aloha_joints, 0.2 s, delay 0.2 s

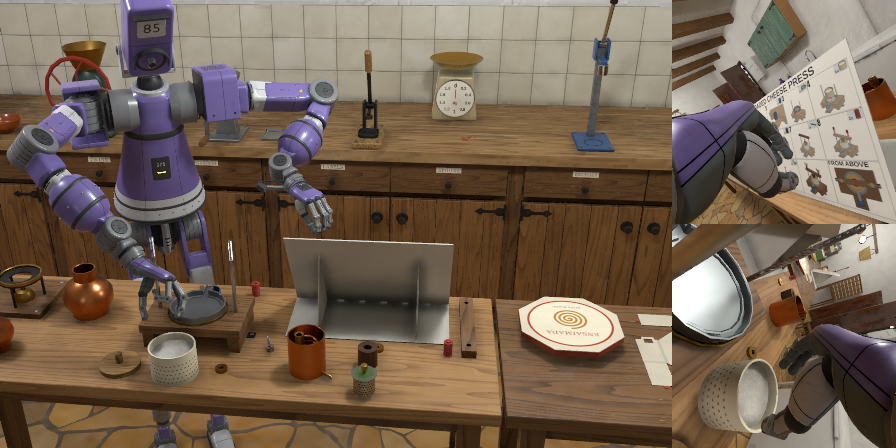R joints 108 29 -134 84 15 -9 49, 600 -102 964, 53 -14 -83, 32 95 5, 63, tips 15 8 125, 23 86 126, 7 86 126, -10 40 66. L joints 17 88 -44 135 -16 -63 106, 398 359 1011, 46 16 -88, -84 -26 -48, 17, tips 15 -31 124, 21 -63 125, 4 -63 125, -13 -64 122. Torso joints 523. Base. Camera 2238 -241 1959, -85 30 -43, 34 94 -2
[0.289, 1.535, -0.774, 2.352, -0.272, -1.108, 1.856, 0.18, 0.015, -0.031, 0.124, 0.021, -0.063, 0.125, 0.004, -0.063, 0.125, -0.013, -0.064, 0.122, 1.888, 0.509, -2.346, 1.469, 0.264, -0.156, 0.862, 0.66, 0.015, 0.008, 0.125, 0.023, 0.086, 0.126, 0.007, 0.086, 0.126, -0.010, 0.040, 0.066, 0.523, 0.000, 0.000, 0.000]

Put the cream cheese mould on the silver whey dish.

[0.289, 1.535, -0.775, 2.353, -0.273, -1.108, 1.857, 0.18, 0.015, -0.031, 0.124, 0.021, -0.063, 0.125, 0.004, -0.063, 0.125, -0.013, -0.064, 0.122, 1.827, 0.394, -2.388, 1.271, 0.252, -0.021, 0.822, 0.66, 0.015, 0.007, 0.125, 0.023, 0.086, 0.126, 0.007, 0.086, 0.126, -0.010, 0.040, 0.065, 0.523, 0.000, 0.000, 0.000]
